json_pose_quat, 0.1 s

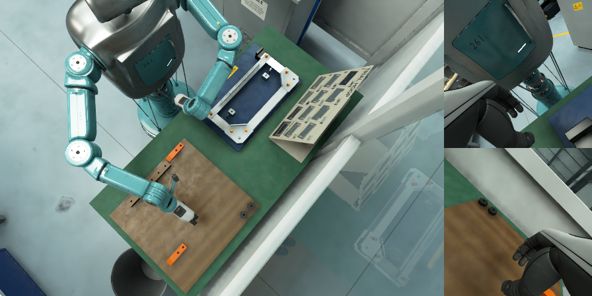R 662 -376 105, 0 0 -100, 100 -1 0, 39, tips 15 20 124, 21 74 125, 4 74 125. L 347 -55 107, -1 0 -100, 100 7 -1, 39, tips 15 -20 124, 21 -74 125, 4 -74 125. Base. Camera 757 -278 1201, -15 17 -97, 75 66 0
{"right": {"position": [0.662, -0.376, 0.105], "rotation": [0.001, -0.709, -0.705, -0.001], "gripper": 0.039, "thumb": [0.015, 0.020, 0.124], "index": [0.021, 0.074, 0.125], "middle": [0.004, 0.074, 0.125]}, "left": {"position": [0.347, -0.055, 0.107], "rotation": [0.005, -0.683, -0.730, 0.004], "gripper": 0.039, "thumb": [0.015, -0.020, 0.124], "index": [0.021, -0.074, 0.125], "middle": [0.004, -0.074, 0.125]}, "base": [0.000, 0.000, 0.000]}

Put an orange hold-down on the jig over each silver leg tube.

{"right": {"position": [0.662, -0.375, 0.105]}, "left": {"position": [0.346, -0.062, 0.104], "rotation": [0.001, -0.696, -0.718, 0.003]}}
